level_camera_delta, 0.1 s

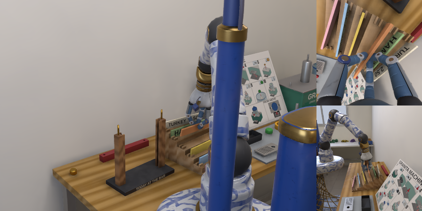R 154 727 1583, -10 99 11, -63 -15 76, 3, tips 0 -13 146, 6 5 144, -6 5 144. Base. Camera 865, 0 38 92, 100 -1 0

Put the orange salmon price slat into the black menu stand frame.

R490460492496534504497t500512494i491492494m510493493 B500500500
